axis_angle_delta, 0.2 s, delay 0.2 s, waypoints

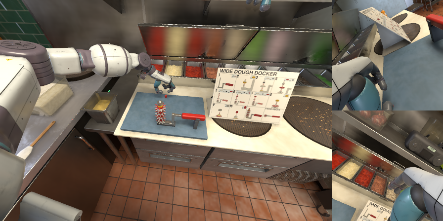R 682 -124 1462, 0 0 -100, 100 0 0, 119, tips 21 -14 152, 30 130 154, 6 130 155. L 779 189 975, 1 -7 -100, -35 93 -7, 16, tips 25 -33 133, 26 -83 135, 9 -55 93. Base. Head 14 48. Camera 154 20 1503, 65 17 -74, 25 -97 0

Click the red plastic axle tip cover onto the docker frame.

right position: -0.1 0.0 0.0; rotation: -0.06 -0.98 -0.16 0.1
left position: 2.0 -0.4 -3.2; rotation: -0.12 -0.75 -0.65 0.8; gripper: 1.7; thumb: 0.0 0.0 0.0; middle: 0.0 0.0 0.0
base: 0.0 0.0 0.0
head: 0.0 -0.2
